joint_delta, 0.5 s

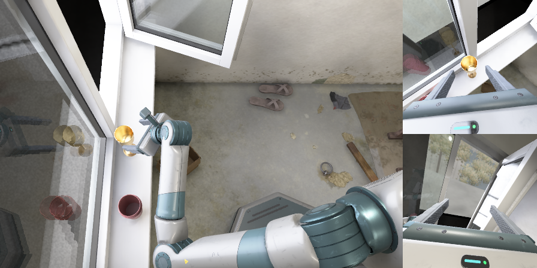R joints 84 19 -29 125 -121 78 23, 561 28 1630, 60 80 -7, 79 -57 24, 128. L joints 9 45 -6 118 -164 96 57, 569 529 1008, 46 40 -79, 66 -75 0, 95. Torso joints 882. Camera 147 537 2049, 31 -19 -93, -38 -92 7

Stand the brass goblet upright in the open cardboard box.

R501500500500501500500500 L526519425344500347519495
